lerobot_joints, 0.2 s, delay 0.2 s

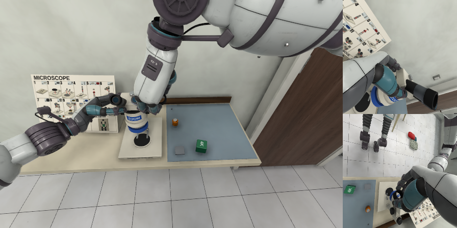R joints 128 36 -79 124 98 -80 -59, 573 11 1105, 61 -4 -79, -62 60 -51, 26, tips 22 33 153, 34 80 154, 9 78 155. L joints 59 69 -47 120 33 0 129, 684 166 997, 16 -99 0, -98 -16 13, 75, tips 20 -19 156, 33 -110 157, 9 -118 154. Torso joints 399. Base. Head -3 43. Camera 231 -4 1355, 73 -4 -68, -5 -100 0
{"right_j1.pos": 128.2, "right_j2.pos": 36.2, "right_j3.pos": -78.6, "right_j4.pos": 123.8, "right_j5.pos": 97.8, "right_j6.pos": -80.3, "right_j7.pos": -59.4, "right_grip.pos": 22, "right_thumb_x.pos": 21.6, "right_thumb_y.pos": 32.5, "right_thumb_z.pos": 152.9, "right_index_x.pos": 33.7, "right_index_y.pos": 80.3, "right_index_z.pos": 154.4, "right_middle_x.pos": 8.7, "right_middle_y.pos": 78.4, "right_middle_z.pos": 154.5, "left_j1.pos": 59.3, "left_j2.pos": 69.0, "left_j3.pos": -47.5, "left_j4.pos": 120.1, "left_j5.pos": 33.3, "left_j6.pos": -0.3, "left_j7.pos": 128.9, "left_grip.pos": 63, "left_thumb_x.pos": 19.7, "left_thumb_y.pos": -18.6, "left_thumb_z.pos": 156.2, "left_index_x.pos": 32.6, "left_index_y.pos": -109.6, "left_index_z.pos": 157.2, "left_middle_x.pos": 8.8, "left_middle_y.pos": -118.3, "left_middle_z.pos": 154.3, "t1.pos": 398.8, "forward.pos": 0.0, "left.pos": 0.0, "turn_left.pos": 0.0, "pan.pos": -3.1, "tilt.pos": 42.7}

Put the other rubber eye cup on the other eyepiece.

{"right_j1.pos": 130.1, "right_j2.pos": 26.8, "right_j3.pos": -80.8, "right_j4.pos": 122.3, "right_j5.pos": 89.5, "right_j6.pos": -79.4, "right_j7.pos": -53.5, "right_grip.pos": 10, "right_thumb_x.pos": 21.8, "right_thumb_y.pos": 48.3, "right_thumb_z.pos": 149.0, "right_index_x.pos": 32.5, "right_index_y.pos": 72.6, "right_index_z.pos": 152.4, "right_middle_x.pos": 8.5, "right_middle_y.pos": 71.0, "right_middle_z.pos": 151.7, "left_j1.pos": 58.9, "left_j2.pos": 68.6, "left_j3.pos": -46.8, "left_j4.pos": 120.0, "left_j5.pos": 33.1, "left_j6.pos": -1.0, "left_j7.pos": 128.7, "left_grip.pos": 51, "left_thumb_x.pos": 19.6, "left_thumb_y.pos": -35.7, "left_thumb_z.pos": 154.7, "left_index_x.pos": 31.7, "left_index_y.pos": -100.4, "left_index_z.pos": 157.7, "left_middle_x.pos": 8.9, "left_middle_y.pos": -118.3, "left_middle_z.pos": 154.3, "t1.pos": 398.7, "forward.pos": -0.1, "left.pos": 0.1, "turn_left.pos": 0.0, "pan.pos": -2.9, "tilt.pos": 42.8}
